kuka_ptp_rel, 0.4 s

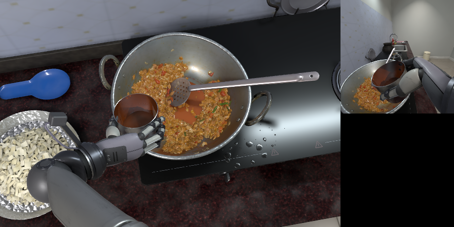R joints 154 18 -3 95 102 90 5, 449 -445 343, 31 -73 -61, -88 -46 11, 79, tips 12 -7 104, 17 87 105, 3 82 105, -10 81 102. Torso joints 762. Camera 255 -291 1000, 21 -29 -93, -82 -58 -1

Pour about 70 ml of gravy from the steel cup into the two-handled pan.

PTP_REL {A1 -13.35, A2 -8.34, A3 5.63, A4 -8.04, A5 0.82, A6 0.89, A7 15.29}
GRIP(63.9)
SET_ring({ring_x -0.6, ring_y -1.1, ring_z 0.7})
